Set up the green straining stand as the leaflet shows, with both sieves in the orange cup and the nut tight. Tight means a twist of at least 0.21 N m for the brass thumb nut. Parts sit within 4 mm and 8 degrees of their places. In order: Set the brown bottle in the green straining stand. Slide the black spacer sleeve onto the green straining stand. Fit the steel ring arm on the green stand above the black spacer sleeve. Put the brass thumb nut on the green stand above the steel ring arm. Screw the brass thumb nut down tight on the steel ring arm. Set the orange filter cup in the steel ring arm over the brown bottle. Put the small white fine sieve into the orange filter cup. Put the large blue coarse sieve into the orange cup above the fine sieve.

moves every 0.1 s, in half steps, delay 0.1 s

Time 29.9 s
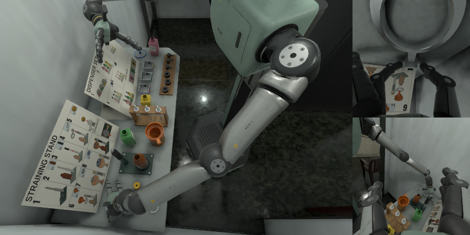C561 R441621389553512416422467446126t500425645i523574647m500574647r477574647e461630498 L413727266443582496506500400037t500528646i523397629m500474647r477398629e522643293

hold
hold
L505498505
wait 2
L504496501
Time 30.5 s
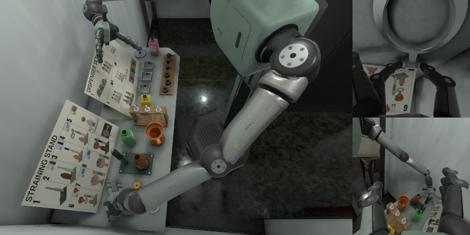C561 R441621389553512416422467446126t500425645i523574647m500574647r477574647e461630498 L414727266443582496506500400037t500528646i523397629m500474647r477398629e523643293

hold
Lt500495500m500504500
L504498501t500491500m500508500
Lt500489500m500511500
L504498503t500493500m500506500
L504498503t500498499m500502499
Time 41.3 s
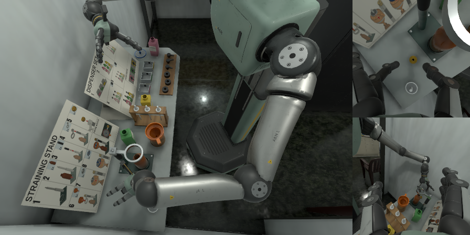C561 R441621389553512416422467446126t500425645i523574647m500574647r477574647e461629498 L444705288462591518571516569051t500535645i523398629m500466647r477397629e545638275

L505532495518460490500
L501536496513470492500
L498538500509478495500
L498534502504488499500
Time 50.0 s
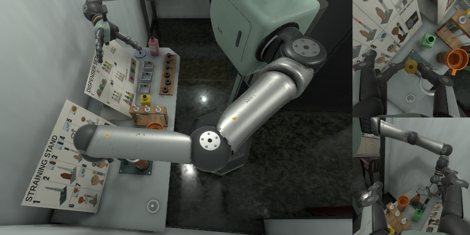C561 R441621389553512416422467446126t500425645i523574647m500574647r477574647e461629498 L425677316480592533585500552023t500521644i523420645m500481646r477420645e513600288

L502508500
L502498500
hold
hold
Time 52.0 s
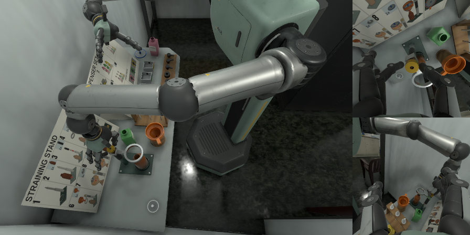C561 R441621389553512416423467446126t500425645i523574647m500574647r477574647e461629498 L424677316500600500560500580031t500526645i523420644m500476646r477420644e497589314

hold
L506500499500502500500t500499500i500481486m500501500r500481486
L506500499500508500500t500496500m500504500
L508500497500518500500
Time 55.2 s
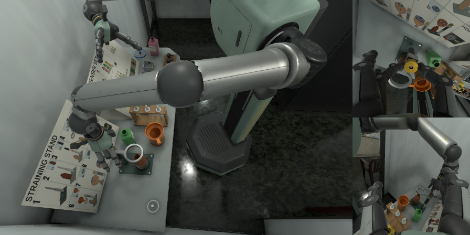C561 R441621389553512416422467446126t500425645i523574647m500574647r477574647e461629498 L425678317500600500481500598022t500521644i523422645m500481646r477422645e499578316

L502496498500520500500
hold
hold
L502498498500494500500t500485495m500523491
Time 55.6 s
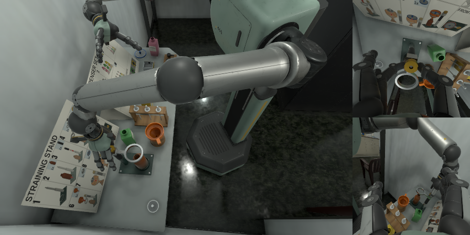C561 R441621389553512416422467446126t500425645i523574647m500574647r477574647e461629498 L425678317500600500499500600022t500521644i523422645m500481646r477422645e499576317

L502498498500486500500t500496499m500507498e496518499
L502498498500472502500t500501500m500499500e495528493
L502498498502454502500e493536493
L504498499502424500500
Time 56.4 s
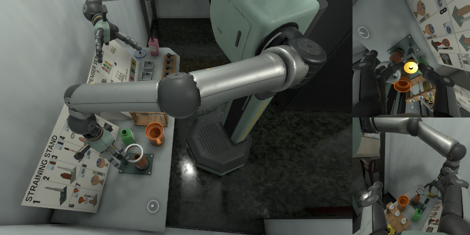C561 R441621389553512416422467446126t500425645i523574647m500574647r477574647e461629498 L424678316500600500420500561029t500524644i523422645m500477646r477422645e498585313

L506500499502386502500e493518509
L504500499502384500500i500489494r500489494
L504498501500386500500t500501500i500486492m500499500r500485491e492508515
L506498501500386502500i500486492r500484491e494500511
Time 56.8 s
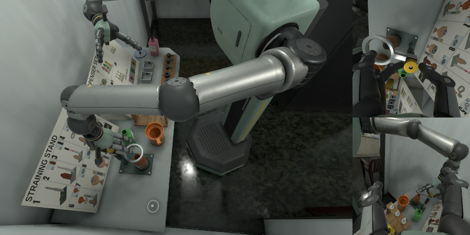C561 R441621389553512416422467446126t500425645i523574647m500574647r477574647e461629498 L424678316500600500402500479031t500525644i523418643m500476646r477418643e497588313

L506496501500386502500t500501500i500487491r500485490e497498508
L506500499502386502500i500488491r500489492e495508509
L504500499502386502500e495508509
L506500499502384502500r500496497e495506509
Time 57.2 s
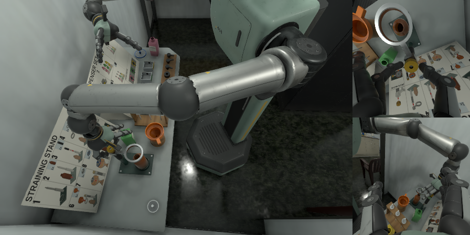C561 R441621389553512416422467446126t500425645i523574647m500574647r477574647e461629498 L425678317500600500453500412033t500526645i523401633m500475646r477400632e497588313

L506498499500386502500e494504511
L506498499500386502500i500499499e494504511
L504498501502384502500i500499499r500498498e495508509
L504498501502386502500e495510507
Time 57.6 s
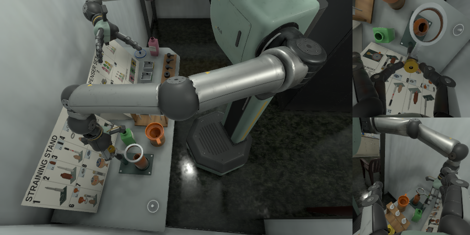C561 R441621389553512416422467446126t500425645i523574647m500574647r477574647e461629498 L425678316500600500537500407033t500526645i523398630m500475646r477399631e497588313

L506500499502386502500e495506509
L506498499500384502500e497500508
L506498499500388502500e497500508
L506498501502386502500
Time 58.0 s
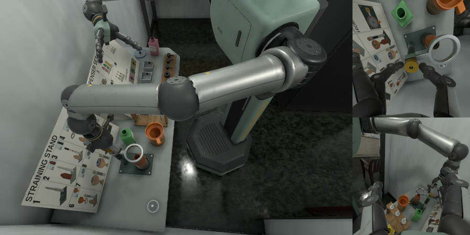C561 R441621389553512416422467446126t500425645i523574647m500574647r477574647e461629498 L425678316500600500594500467033t500526645i523398629m500475646r477399631e497588313

L504498501502384502500e495510507
L507500497502384502500e495506509
L504498499500392502500
L506498499500432502500e495508509
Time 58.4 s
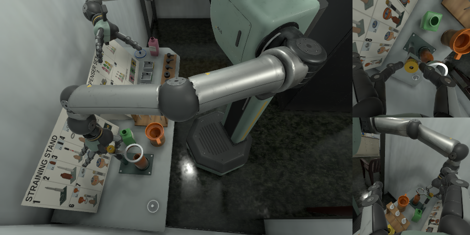C561 R441621389553512416422467446126t500425645i523574647m500574647r477574647e461629498 L425678316500600500586500551033t500526645i523398629m500475646r477399631e497588313

L506498501500478500500
L506498499
hold
hold
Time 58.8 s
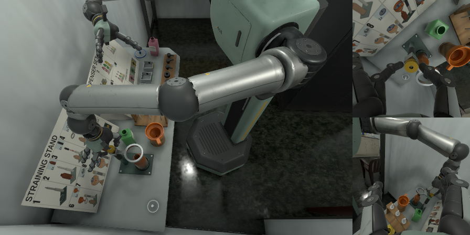C561 R441621389553512416422467446126t500425645i523574647m500574647r477574647e461629498 L425678316500600500575500566033t500526645i523398629m500475646r477399631e497589313

hold
L506500499
hold
L506498499
L506498499
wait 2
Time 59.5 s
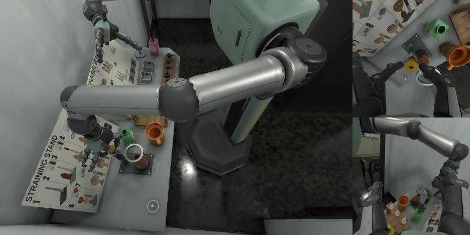C561 R441621389553512416422467446126t500425645i523574647m500574647r477574647e461629498 L425678316500600500575500566033t500526645i523398629m500475646r477399631e497589313

L504498499500506502500t500497500m500503500r500498498
L504498499500518500500t500496500m500504500
L506498499500534500500
L506498501500552500500t500496500m500504500
L504498499500580500500t500496500m500499500
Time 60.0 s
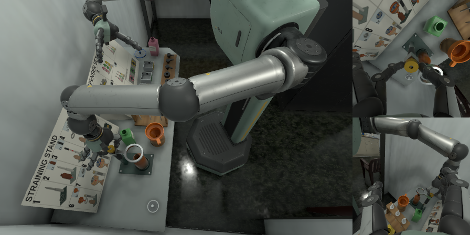C561 R441621389553512416422467446126t500425645i523574647m500574647r477574647e461629498 L425678316500600500584500555028t500524645i523398629m500478646r477400631e498588313

L504498499500604498500t500494498i500502502m500511496r500499499
L504498499498616498500t500486495i500506505m500524491r500502501e495478520
L504498501498616500500t500480491m500533484r500505504
L504498501500620500500i500506505m500531485r500506505
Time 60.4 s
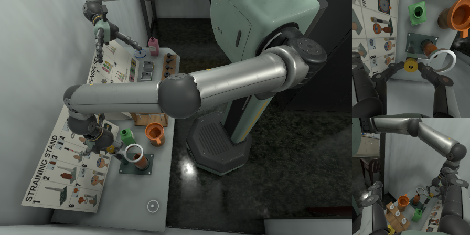C561 R441621389553512416422467446126t500425645i523574647m500574647r477574647e461629498 L425678316500600500599500487024t500521644i523399631m500480646r477401633e498584314

L504498499500616498500t500479491i500506505m500531485r500505504
L506498499498614498500i500507505r500503502
L506498499498614498500i500507505r500503502e496498512
L506498499498610498500e495508507
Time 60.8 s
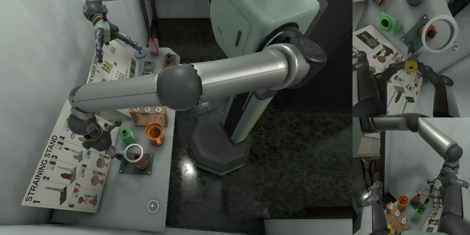C561 R441621389553512416422467446126t500425645i523574647m500574647r477574647e461629498 L425678316500600500552500414023t500521644i523406637m500481646r477409638e499579315

L506498499500612498500i500506503r500503502e495506507
L506498499498612498500e495508507
L506498499498612500500e495508505
L507498497498612498500i500506503e495508507
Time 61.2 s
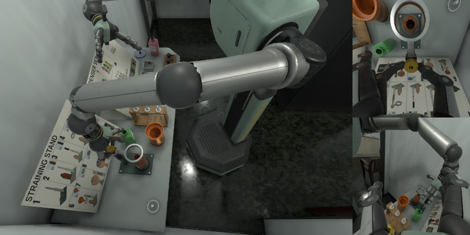C561 R441621389553512416422467446126t500425645i523574647m500574647r477574647e461629498 L425678317500600500471500404023t500521644i523414641m500481646r477412640e499579316

L507498497498614498500e495508507
L507498497498610500500i500506503e495506505
L507498497498612500500e495506505
L505498497498614498500e495508509
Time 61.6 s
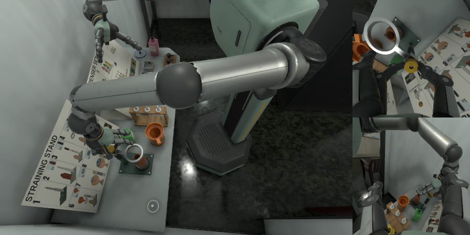C561 R441621389553512416422467446126t500425645i523574647m500574647r477574647e461629498 L425678317500600500409500458022t500521644i523420644m500481646r477413641e499579315

L505498497498612498500e495510507
L505498497498614500500e497504504
L505498495500612500500e497502504
L505498495500612500500e495504505
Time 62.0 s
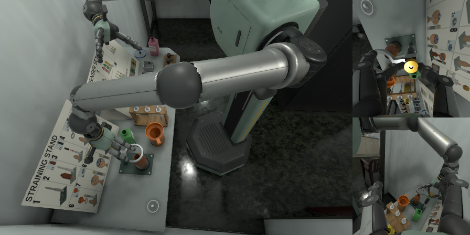C561 R441621389553512416422467446126t500425645i523574647m500574647r477574647e461629498 L425678317500600500409500541022t500521644i523422645m500481646r477413641e499579315

L503498496498612500500e495508505
L503498496498614500500e495508505
L503498496498612500500
L503498496500600500500
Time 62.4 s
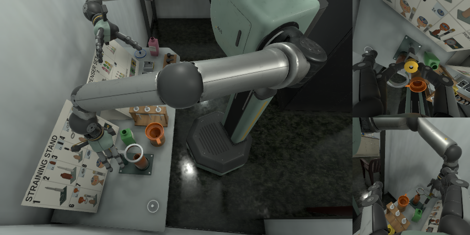C561 R441621389553512416422467446126t500425645i523574647m500574647r477574647e461629498 L425678317500600500461500592022t500521644i523422645m500481646r477413641e499578315

L503496496500562500500e494500511
hold
hold
hold
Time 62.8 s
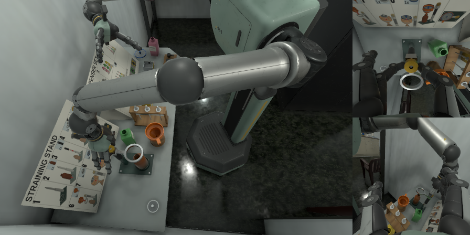C561 R441621389553512416422467446126t500425645i523574647m500574647r477574647e461629498 L425678316500600500518500598022t500521644i523422645m500481646r477413641e499576316

L502498498500494500500t500485495m500522491
L502498498500486502500t500496499m500507498
L502498498500472502500t500501500m500500501e494520499
L502498498500454500500m500499500
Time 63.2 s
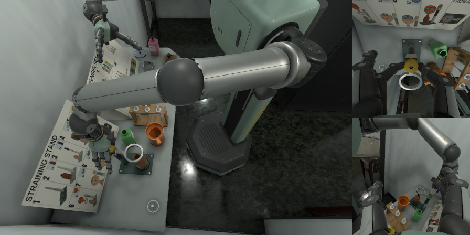C561 R441621389553512416422467446126t500425645i523574647m500574647r477574647e461629498 L425678316500600500511500599024t500522645i523422645m500480646r477413641e499577316

L502498498500426500500t500500499e490542499
L504500499500402502500t500500499m500499499
L506500499502392502500t500501499m500499499
L506498499502392502500
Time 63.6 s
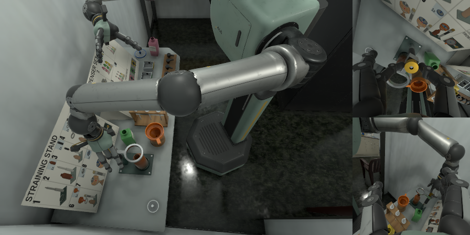C561 R441621389553512416422467446126t500425645i523574647m500574647r477574647e461629498 L425678316500600500453500588028t500524644i523422645m500478646r477413641e498583314

L506498499500390500500t500501500m500499500
L506500501500390500500e492518511
L506500503502390502500
L506498501502390502500e495504509
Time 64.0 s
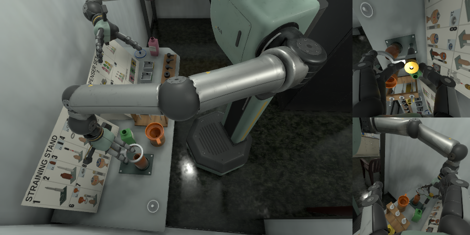C561 R441621389553512416422467446126t500425645i523574647m500574647r477574647e461629498 L425678316500600500403500525030t500525644i523422645m500478646r477413641e498587313

L506500499500390502500i500492496m500499500r500495497e494498513
L504498499500390502500t500501501i500487493r500492494
L504498499502392502500i500486492m500498501e495508509
L504498499502390502500i500487491r500492494e494502511
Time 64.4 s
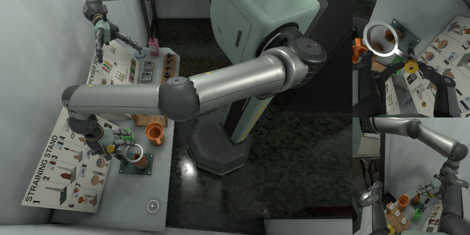C561 R441621389553512416422467446126t500425645i523574647m500574647r477574647e461629498 L425678316500600500416500445031t500526644i523413641m500477646r477408638e498588313

L504498501500390502500i500489492r500492493e494502511
L506500501500390502500i500491493e495506509
L506500499502390502500i500494495r500496497e495506509
L506498499502388502500r500498498e495508509
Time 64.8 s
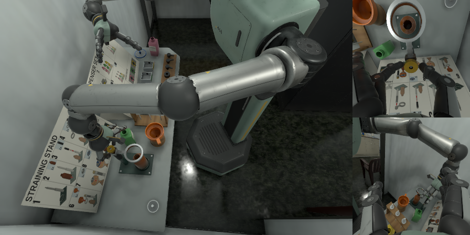C561 R441621389553512416422467446126t500425645i523574647m500574647r477574647e461629498 L425678316500600500483500401033t500526645i523400632m500475647r477402633e498587313

L506498499502388502500t500501500i500498498r500496496e495506509
L506498499502390502500r500497497e495506509
L506498499502388502500e495504509
L506498499500390502500e495506509
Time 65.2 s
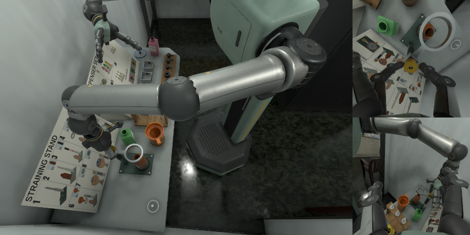C561 R441621389553512416422467446126t500425645i523574647m500574647r477574647e461629498 L425678316500600500563500422033t500527645i523398629m500475647r477398630e498588313

L504498501500392502500e495508509
L504500501502392502500e497504506
L504500499502388502500e497502506
L506498499502390502500e497500506
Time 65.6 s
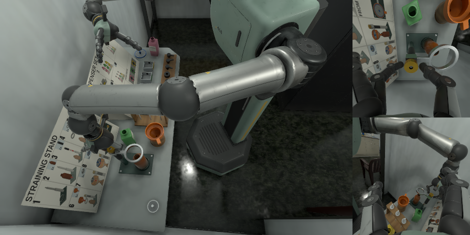C561 R441621389553512416422467446126t500425645i523574647m500574647r477574647e461629498 L425678316500600500600500493034t500527645i523398629m500475647r477398629e498588313

L506498499500390502500
L506498499500396502500
L506500499502434502500
hold
